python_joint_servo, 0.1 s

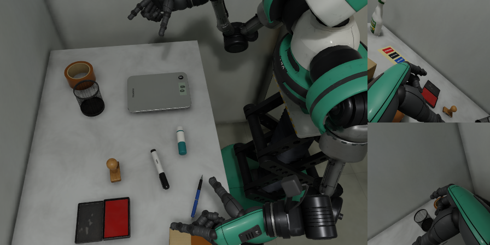R joints 26 23 -4 142 18 -86 88, 496 -160 280, 61 66 -43, 75 -66 6, 69, tips 15 -11 123, 15 103 124, 6 43 75, -10 40 67, -22 39 60. L joints 10 23 49 133 62 -89 63, 425 386 257, 60 -71 -37, -74 -67 9, 72, tips 15 12 123, 15 -106 124, 6 -43 74, -10 -40 66, -21 -39 60. Torso joints 266. Camera 476 602 841, -7 -58 -81, -99 11 1
right.servo_j([0.456, 0.394, -0.065, 2.485, 0.313, -1.494, 1.536])
right.gripper.move(0.069)
right.move_thumb(0.015, -0.011, 0.123)
right.move_index(0.015, 0.103, 0.124)
right.move_middle(0.006, 0.043, 0.075)
right.move_ring(-0.010, 0.040, 0.067)
right.move_little(-0.022, 0.039, 0.060)
left.servo_j([0.180, 0.406, 0.859, 2.325, 1.078, -1.545, 1.101])
left.gripper.move(0.072)
left.move_thumb(0.015, 0.012, 0.123)
left.move_index(0.015, -0.106, 0.124)
left.move_middle(0.006, -0.043, 0.074)
left.move_ring(-0.010, -0.040, 0.066)
left.move_little(-0.021, -0.039, 0.060)
torso.move(0.266)

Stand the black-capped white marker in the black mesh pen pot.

right.servo_j([0.428, 0.384, -0.119, 2.473, 0.308, -1.446, 1.515])
right.gripper.move(0.052)
right.move_thumb(0.015, 0.001, 0.124)
right.move_index(0.015, 0.089, 0.125)
right.move_middle(0.006, 0.043, 0.074)
right.move_ring(-0.010, 0.040, 0.066)
right.move_little(-0.021, 0.039, 0.060)
left.servo_j([0.180, 0.406, 0.858, 2.324, 1.078, -1.544, 1.100])
left.move_index(0.016, -0.106, 0.124)
